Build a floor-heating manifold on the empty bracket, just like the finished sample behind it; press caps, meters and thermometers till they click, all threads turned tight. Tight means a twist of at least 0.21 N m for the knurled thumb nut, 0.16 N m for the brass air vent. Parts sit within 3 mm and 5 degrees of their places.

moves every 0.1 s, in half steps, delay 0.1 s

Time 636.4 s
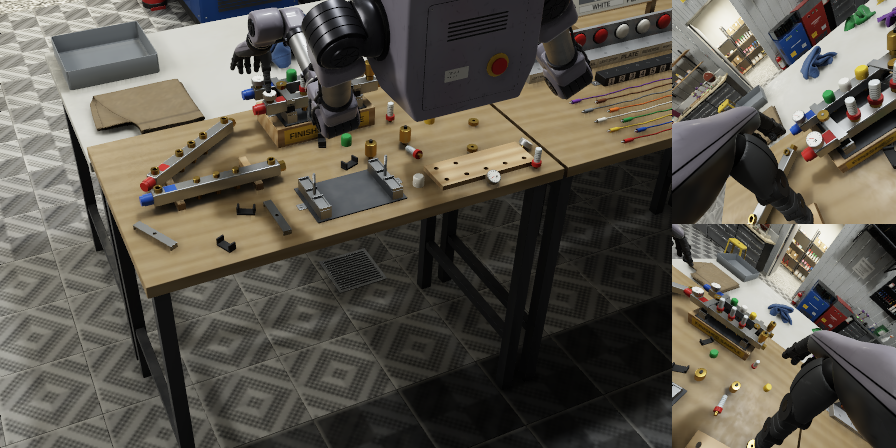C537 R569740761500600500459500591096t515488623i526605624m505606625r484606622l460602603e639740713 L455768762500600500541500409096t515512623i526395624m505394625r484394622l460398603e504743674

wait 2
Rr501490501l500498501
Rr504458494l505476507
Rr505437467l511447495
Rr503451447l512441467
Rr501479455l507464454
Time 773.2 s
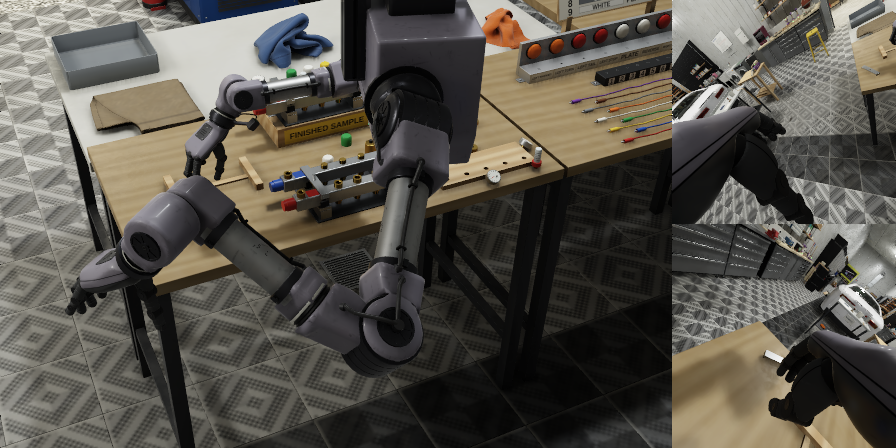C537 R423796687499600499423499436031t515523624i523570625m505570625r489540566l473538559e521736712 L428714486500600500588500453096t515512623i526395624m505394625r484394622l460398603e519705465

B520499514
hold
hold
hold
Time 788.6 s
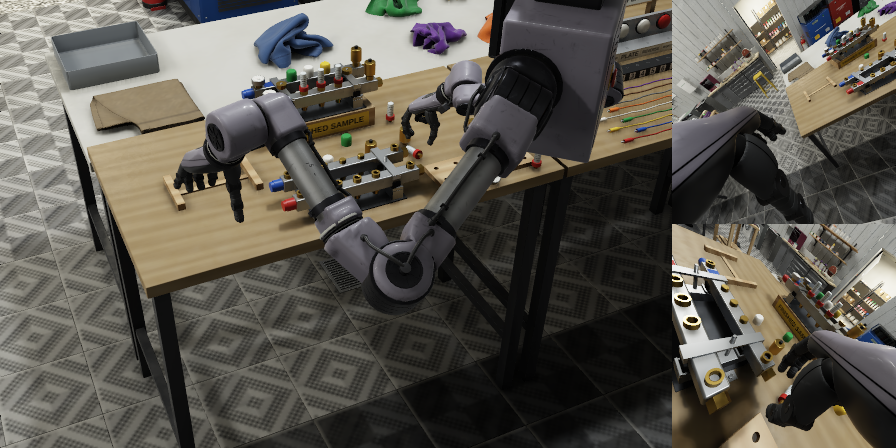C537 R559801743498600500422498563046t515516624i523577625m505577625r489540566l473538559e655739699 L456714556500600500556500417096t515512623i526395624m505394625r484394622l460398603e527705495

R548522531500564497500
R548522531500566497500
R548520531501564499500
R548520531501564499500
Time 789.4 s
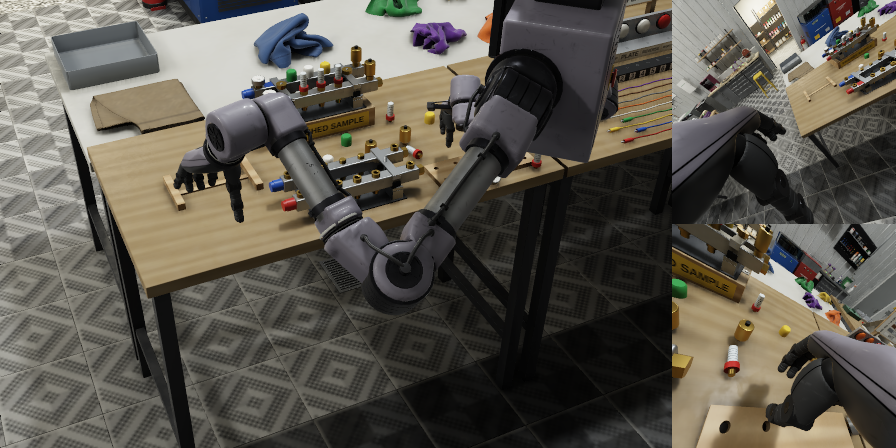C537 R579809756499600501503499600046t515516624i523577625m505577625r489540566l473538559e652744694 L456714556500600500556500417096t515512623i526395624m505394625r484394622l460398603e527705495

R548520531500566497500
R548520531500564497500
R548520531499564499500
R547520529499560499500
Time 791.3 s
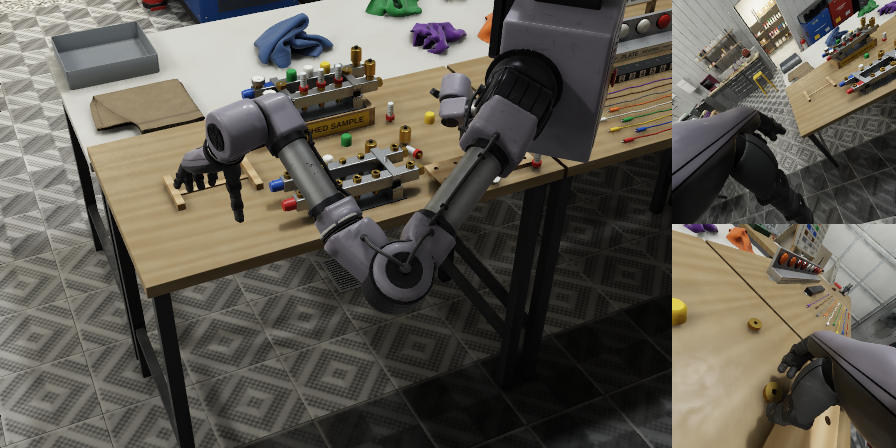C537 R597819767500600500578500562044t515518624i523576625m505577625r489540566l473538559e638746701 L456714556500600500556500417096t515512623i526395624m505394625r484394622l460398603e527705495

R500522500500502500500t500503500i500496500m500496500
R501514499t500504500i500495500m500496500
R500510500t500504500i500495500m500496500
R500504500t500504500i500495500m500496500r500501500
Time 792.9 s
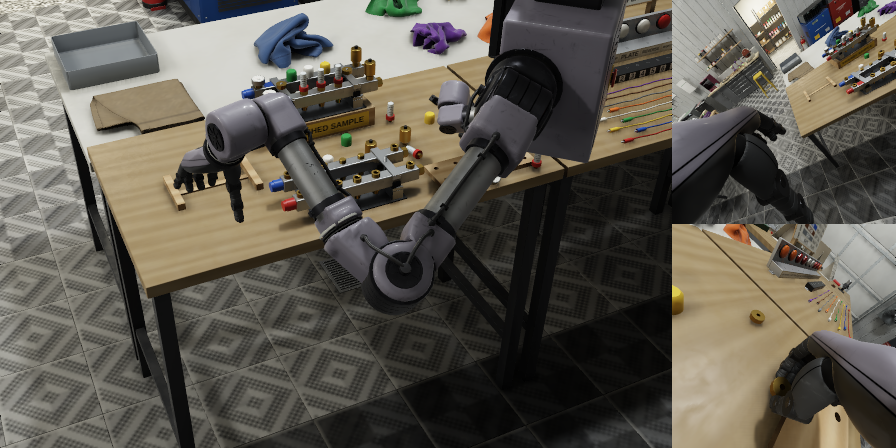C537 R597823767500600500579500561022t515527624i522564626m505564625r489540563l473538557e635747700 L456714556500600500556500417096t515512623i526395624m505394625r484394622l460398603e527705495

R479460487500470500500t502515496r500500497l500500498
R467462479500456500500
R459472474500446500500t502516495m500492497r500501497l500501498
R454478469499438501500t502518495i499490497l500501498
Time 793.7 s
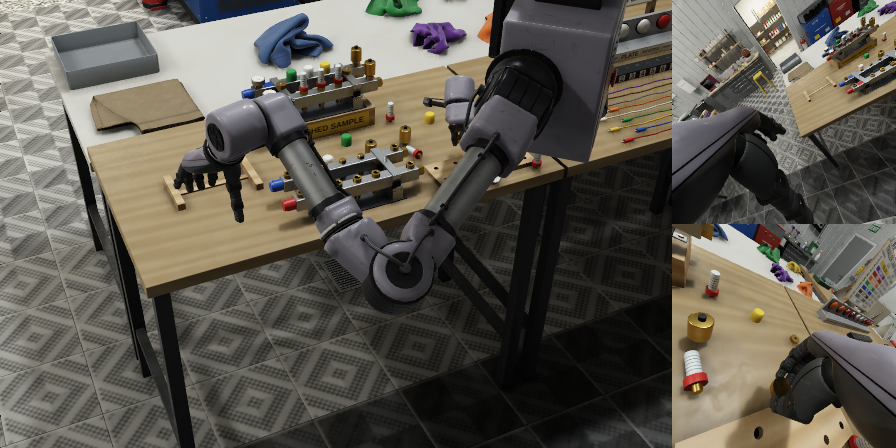C537 R584811758501600500526500597022t515527624i522564626m505564625r488542557l472539552e647745694 L456714556500600500556500417096t515512623i526395624m505394625r484394622l460398603e527705495

R454480469499438501500
R453478471499436501500
R452480469499436501500
R453480471500438503500
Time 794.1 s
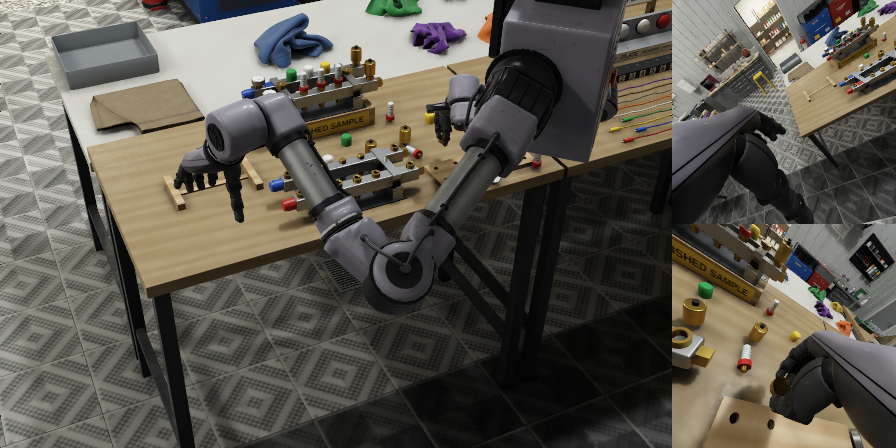C537 R574807752501600500480501598022t515527624i522564626m505564625r488543556l472540551e652744693 L456714556500600500556500417096t515512623i526395624m505394625r484394622l460398603e527705495

R454482469499438501500
R453480471499436501500
R453480471499436501500
R453480471499436501500
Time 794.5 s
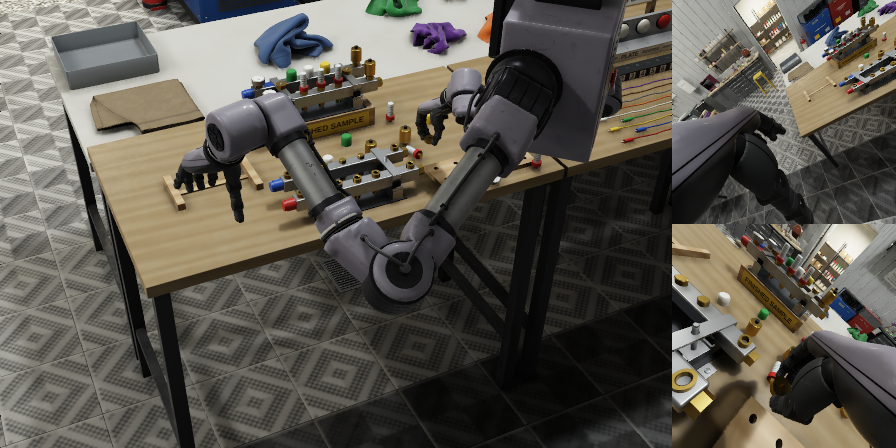C537 R564803745501600500438500579022t515527624i522564626m505564625r488543556l472540551e654742695 L456714556500600500556500417096t515512623i526395624m505394625r484394622l460398603e527705495

R452482469499436501500
R453484471499438501500
R453484471497438500500
R452486472499438499500
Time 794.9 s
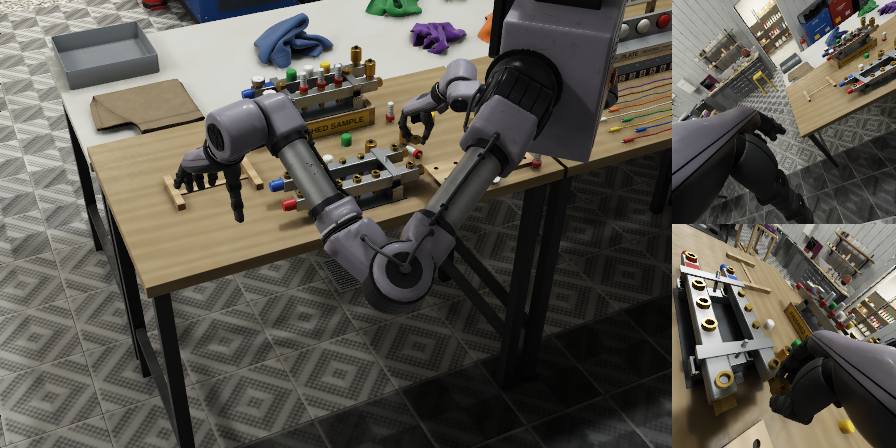C537 R554800739500600501410500543022t515527624i522564626m505564625r488543556l472540551e652741700 L456714556500600500556500417096t515512623i526395624m505394625r484394622l460398603e527705495

R453488471499438499500
R452490469497436500500
R453494471497438500500t501520494
R454498472497440500500
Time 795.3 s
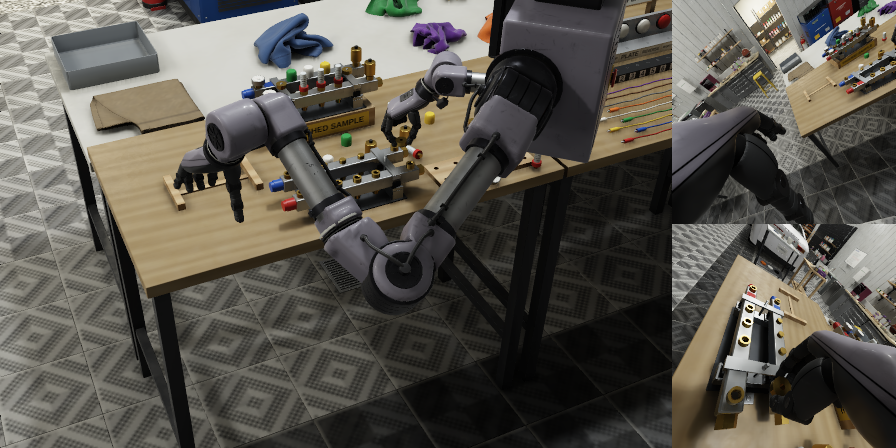C537 R544797733501600501400501499022t515527624i522564626m505564625r488543556l472540551e643742704 L456714556500600500556500417096t515512623i526395624m505394625r484394622l460398603e527705495

R462506476497450500500
R472514483497462500500
R484516490500478500500
R494512494500492500500
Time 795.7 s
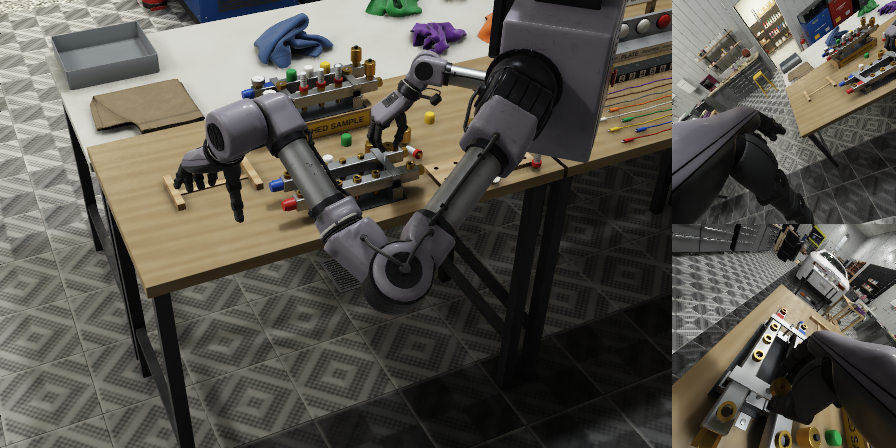C537 R536798728500600500407501462022t514527624i522564625m505564625r488543556l472540551e630746705 L456714556500600500556500417096t515512623i526395624m505394625r484394622l460398603e527705495

R500508497t503517495i499490497m500492497
Rt502514497i499492498m500493498
hold
Ri499491497
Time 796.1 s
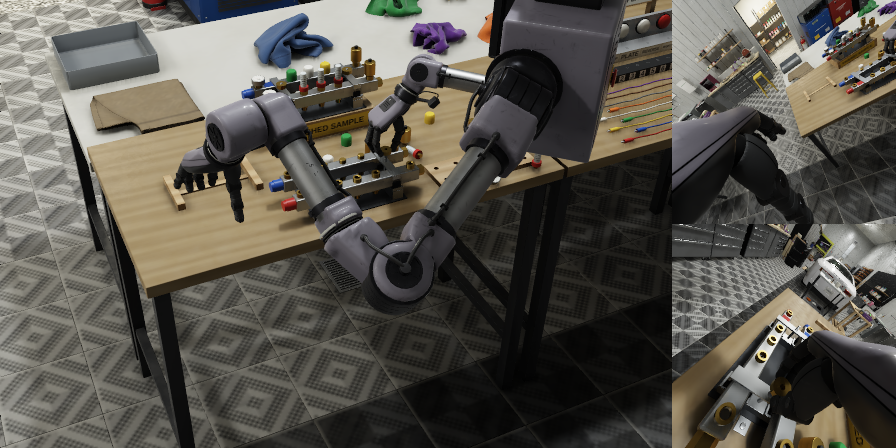C537 R535800727500600500409501459022t515527624i522564626m505564625r488543556l472540551e629747704 L456714556500600500556500417096t515512623i526395624m505394625r484394622l460398603e527705495

Rt502515496m500494497
hold
hold
hold
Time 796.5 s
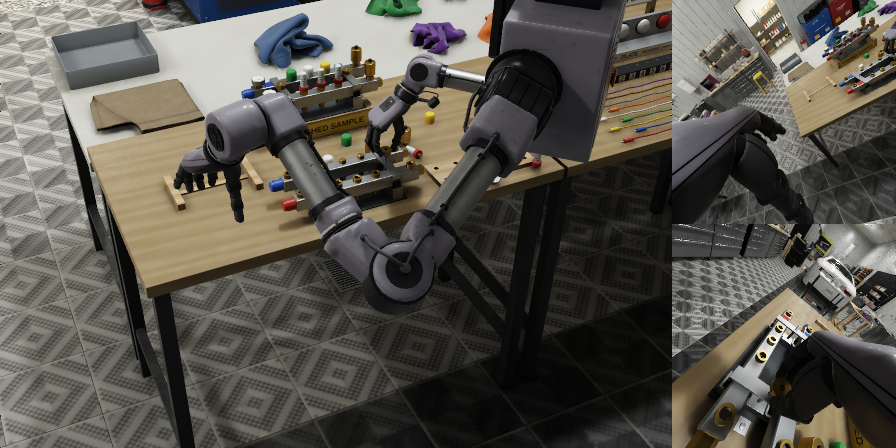C537 R535800727500600500409501459022t515526624i522564625m505564625r488543556l472540551e629747704 L456714556500600500556500417096t515512623i526395624m505394625r484394622l460398603e527705495

hold
hold
hold
R501500501
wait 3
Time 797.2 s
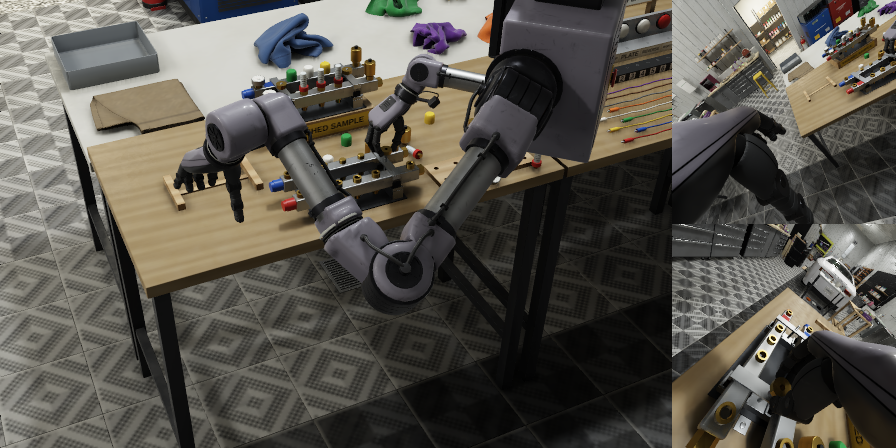C537 R536800727500600500409501459022t515526624i522564625m505564625r488543556l472540551e629746704 L456714556500600500556500417096t515512623i526395624m505394625r484394622l460398603e527705495

R500498500499498499500
R500498500497498497500
R500498503497500497500
hold
R500502500
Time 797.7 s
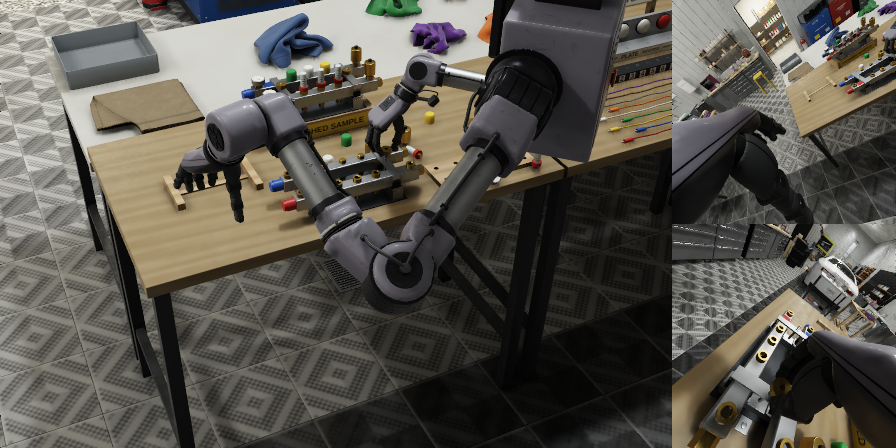C537 R536800727502600499409501458022t515526624i522564625m505564625r488543556l472540551e628746704 L456714556500600500556500417096t515512623i526395624m505394625r484394622l460398603e527705495

R499504499
R500506500
R500508500
R500510500
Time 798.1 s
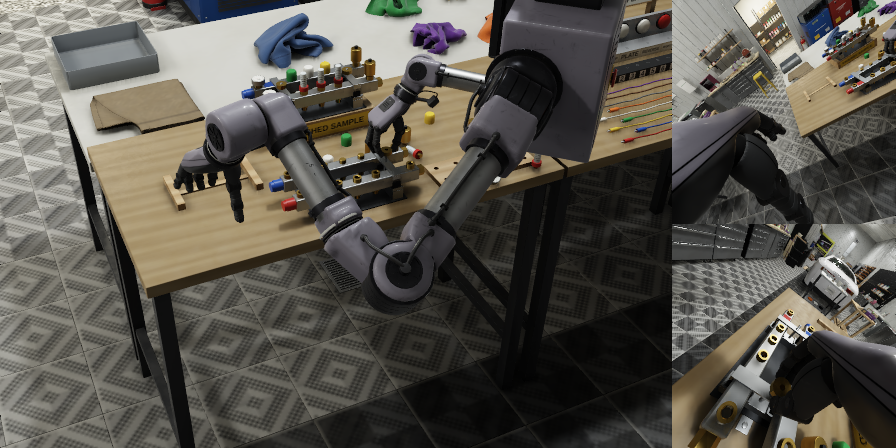C537 R536801727502600499409501459022t515526624i522564625m505564625r488543556l472540551e628747704 L456714556500600500556500417096t515512623i526395624m505394625r484394622l460398603e527705495

R500512500
R501512501
R501512501
R500512500
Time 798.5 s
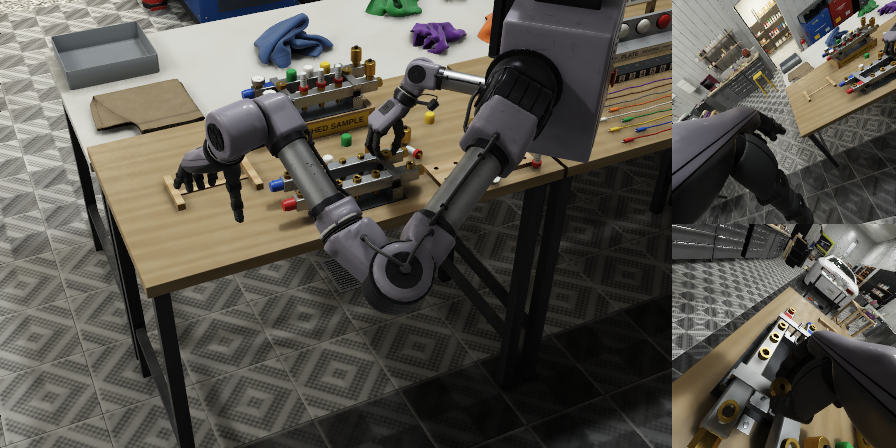C537 R536803727502600499409501459022t515527624i522564625m505564625r488543556l472540551e627747703 L456714556500600500556500417096t515512623i526395624m505394625r484394622l460398603e527705495

R500512500
R501512501
R500500500t502517495
Rt502519495i499490497m500493499
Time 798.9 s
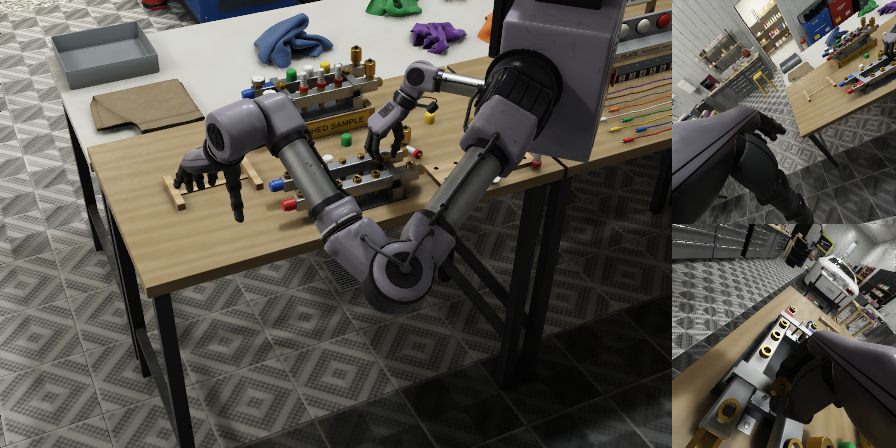C537 R535805727502600499409501459022t515527624i522564625m505564624r488543556l472540551e626748702 L456714556500600500556500417096t515512623i526395624m505394625r484394622l460398603e527705495

R501500501
Rt502518495m500493498
hold
hold
R501500501500542500500t502516495
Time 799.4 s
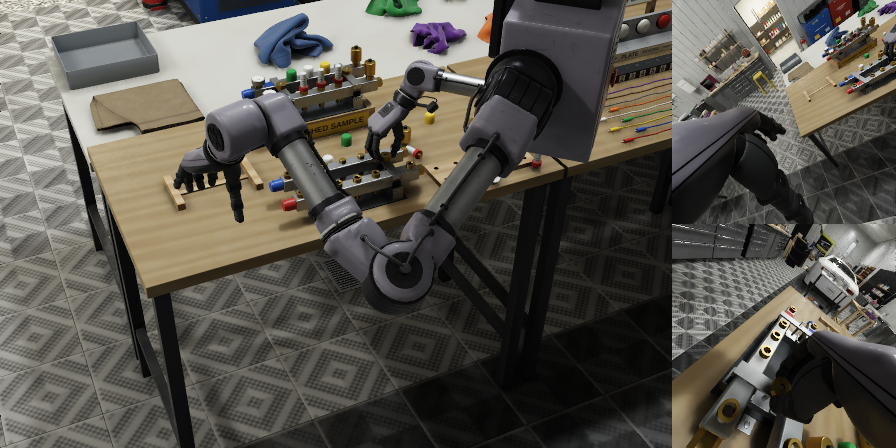C537 R535805727502600499409501459022t515527624i522564625m505564625r488543556l472540551e626748703 L456714556500600500556500417096t515512623i526395624m505394625r484394622l460398603e527705495

R501500501500582500500t502515496i499491498m500494498
R501500499500602500500m500495498
R500500500500602500500i499490497m500494498
R500500500503604500500
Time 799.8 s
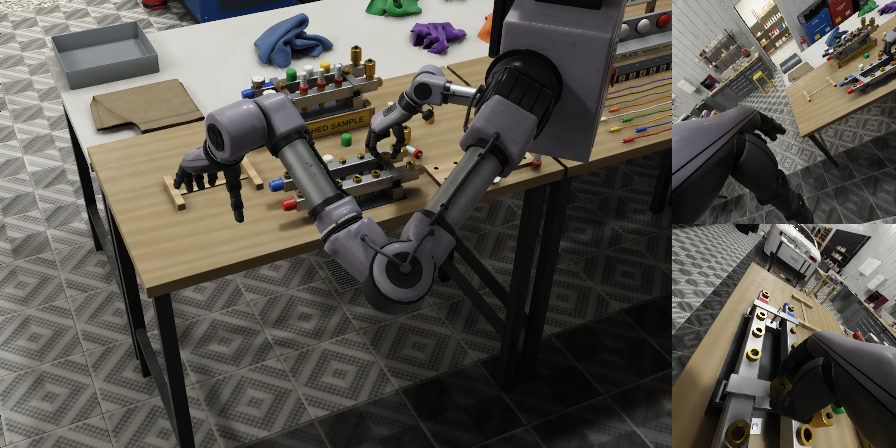C537 R535805727501600497400502504022t515527624i522565626m505564626r488543556l472540551e631751693 L456714556500600500556500417096t515512623i526395624m505394625r484394622l460398603e527705495

R500500500503604500500t501512497i499491497
R500500500503602500500m500495498
R500500500504604499500i499492498
R500500500503604497500
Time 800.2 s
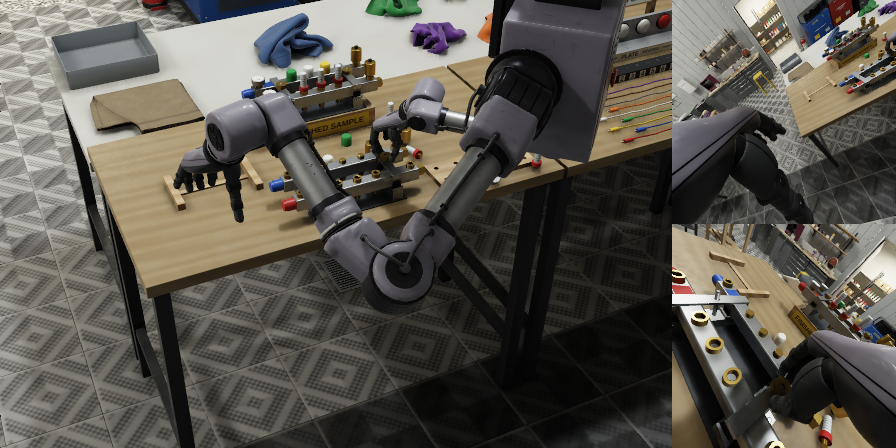C537 R535805727499600497428501570022t515527624i522564625m505564625r488543556l472540551e625757673 L456714556500600500556500417096t515512623i526395624m505394625r484394622l460398603e527705495

R500500500501604499500
R500500500501604499500
R500500500501602499500
R500500500500604497500
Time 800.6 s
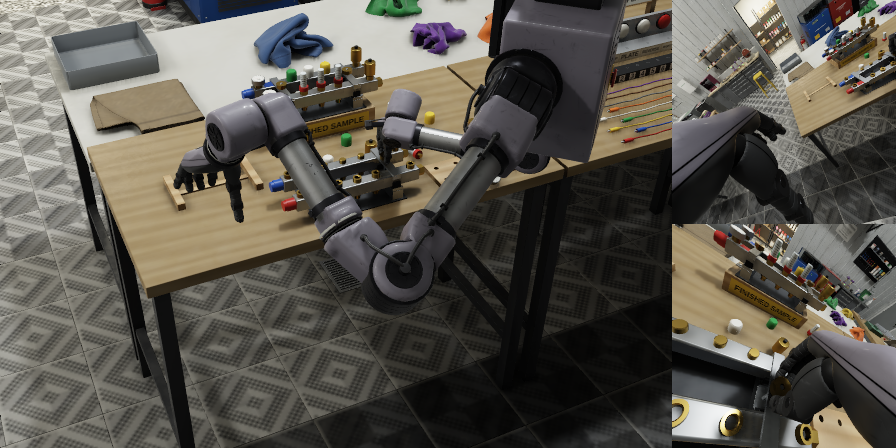C537 R535805727498600499486501599023t515527624i522564626m505564625r488543556l472540551e609758663 L456714556500600500556500417096t515512623i526395624m505394625r484394622l460398603e527705495

R500500500500604497500t501510498i500494498m500496499
R500500500500602497500t501503500i500498500m500499500
R500498500500588497500t501500500i500501500m500501500
R499498499500520497500t501500500
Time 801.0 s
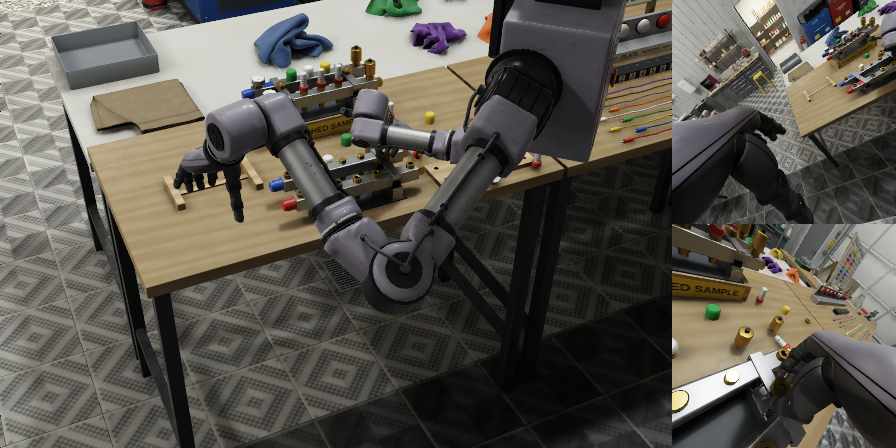C537 R535805728498600500564501577023t514526625i522564626m505564625r488543556l472540551e591755667 L456714556500600500556500417096t515512623i526395624m505394625r484394622l460398603e527705495

R499500499499446499500t500500499i500501500m500501500
R503502497499406499500t500499500i500501500
R500500500500396500500t500497500i500503500m500502500
R499500499501396501500t500493500i501508500m500507500r500499503l500499502
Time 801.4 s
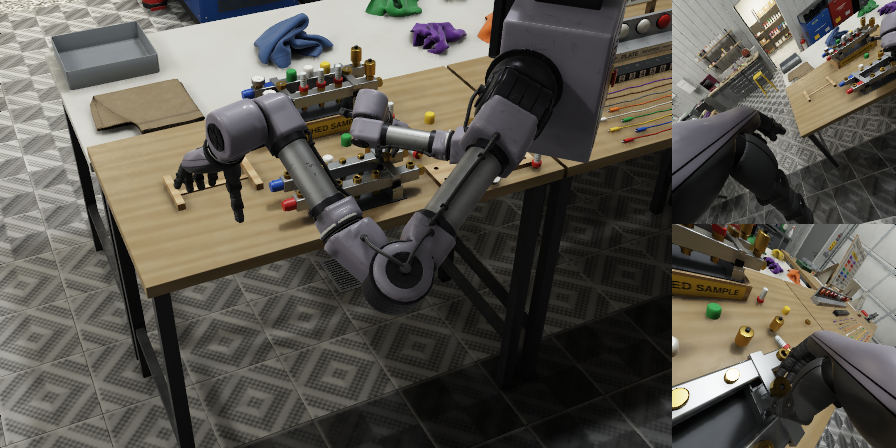C537 R536805727500600500548500588027t515525624i522567626m505566626r488543556l472540551e595756665 L456714556500600500556500417096t515512623i526395624m505394625r484394622l460398603e527705495

R501500499501396501500t500495500r500498506l500499504
R501500499501396501500t500498500i500504500r500497507l500499504
R500498500499398501500t500501500r500499505l500499505
R500498500499396501500i500499500r500500504l500499504
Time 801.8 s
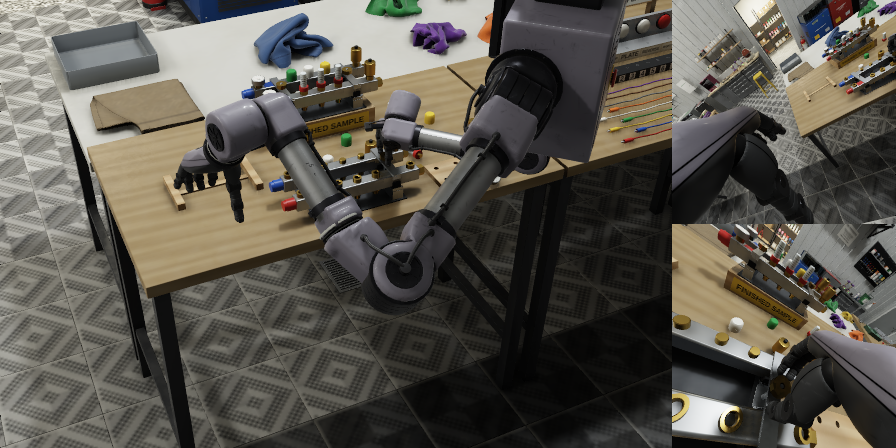C537 R536805727501600500475500597039t515519624i523574626m505573626r489540561l473539555e613758663 L456714556500600500556500417096t515512623i526395624m505394625r484394622l460398603e527705495

R501498501500394503500l500499503
R500498500500396503500r500500502l500499502
R500498500499398501500
R499498501497396500500
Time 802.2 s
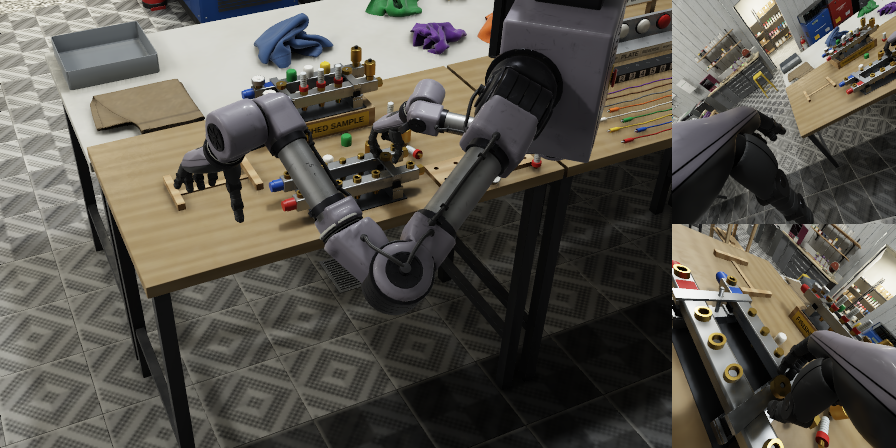C537 R536805727501600501415500553038t515520624i523573626m505573626r489540565l473538559e628756676 L456714556500600500556500417096t515512623i526395624m505394625r484394622l460398603e527705495

R500498500496396501500
R500498500496396501500
R500498500497396500500t500502500i500496500m500497500
R499498501497394500500t500505500i499493500m500494500
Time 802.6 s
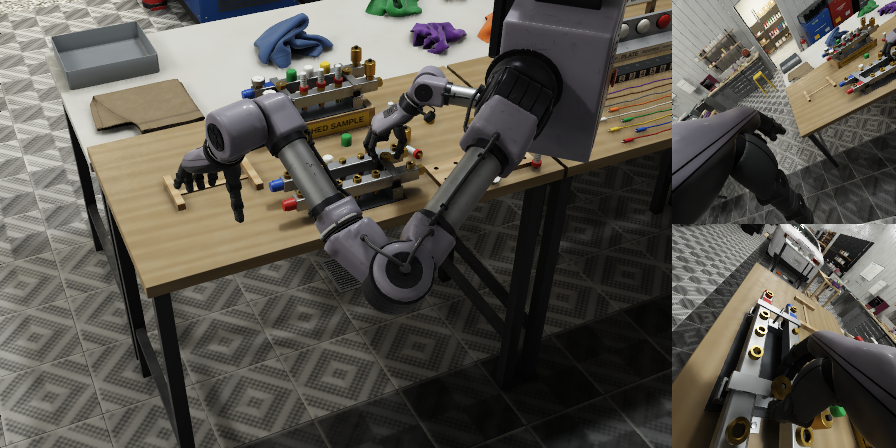C537 R536805727501600501402501482038t515520624i523573626m505573626r489540566l473537559e631750697 L456714556500600500556500417096t515512623i526395624m505394625r484394622l460398603e527705495

R499496501496396501500t500505500i499493500m500494500
R499496501497394500500t500505500i499494499m500494499
R499496501497402500500t500504500i500497499m500496499
R500496500496436499500t500504500m500499499
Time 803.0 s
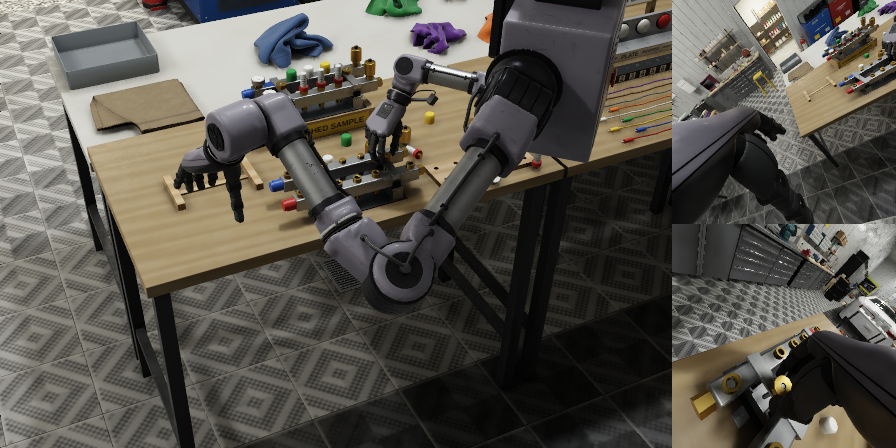C537 R536805727500600501440501420027t515526624i522567626m505567626r489540566l473537559e616746706 L456714556500600500556500417096t515512623i526395624m505394625r484394622l460398603e527705495

R501496501499474499500t500507498i500495499m500498499r500500499
Rt501514496i499491498m500494498r500500497l500500498
Rt502519494i499488497m500490497
R500500500499508499500r500500497l500500497
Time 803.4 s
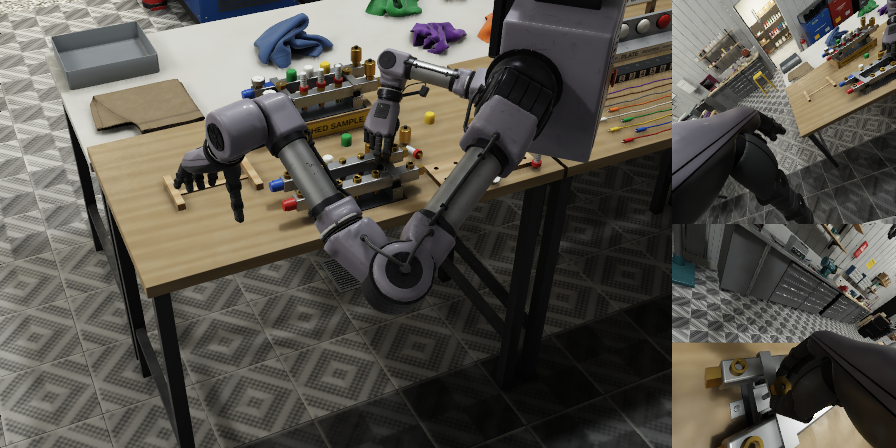C537 R536805727500600500465500406023t515527624i522565626m505566625r489540565l473537559e607746706 L456714556500600500556500417096t515512623i526395624m505394625r484394622l460398603e527705495

R500500500499542499500t502519494i499488497m500491497r500500497
R500500500500580500500l500500498
R500500500500598500500r500500497l500500498
R500500500500602500500
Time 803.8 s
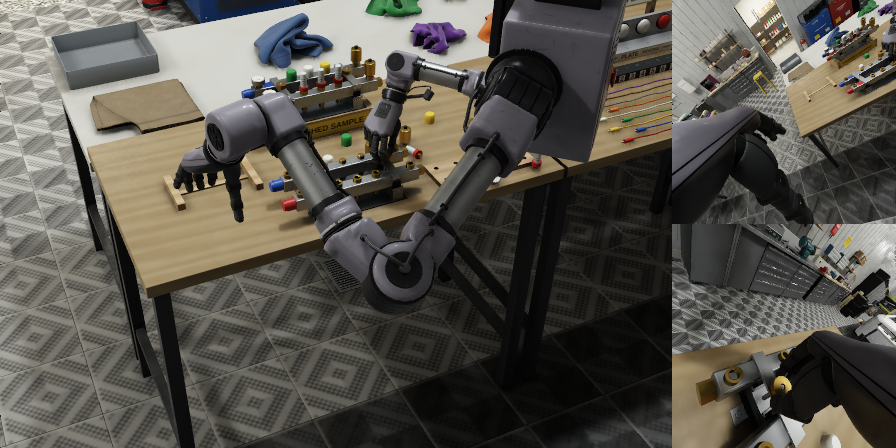C537 R536805727501600500439500421022t515528624i522565626m505565625r489540561l473537556e615746707 L456714556500600500556500417096t515512623i526395624m505394625r484394622l460398603e527705495

R500500500501602501500t502517495i499489497m500492497r500501497l500501498
R500500500501602501500t502516496i499490497l500501498
R500500500501602501500t502515496m500493498r500501498l500501498
R500500500503604500500t502514496i499491497r500501498l500501498
